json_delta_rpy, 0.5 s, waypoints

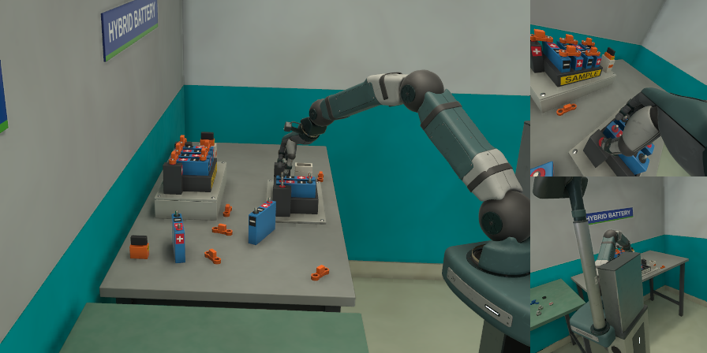R 291 -692 162, 27 -2 -96, -6 -100 0, 27, tips 16 17 125, 15 75 126, 6 43 74. Base. Camera 969 975 798, -33 -88 -35, -94 34 3

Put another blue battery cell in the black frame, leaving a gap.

{"arm": {"position": {"x": 73.9, "y": 76.1, "z": -0.7}, "rotation": {"roll": -0.5, "pitch": 17.8, "yaw": 30.8}, "thumb": {"thumb_x": -0.1, "thumb_y": 0.2, "thumb_z": 0.0}, "index": {"index_x": -0.1, "index_y": -0.3, "index_z": 0.0}, "middle": {"middle_x": 0.0, "middle_y": 0.0, "middle_z": -0.3}}}
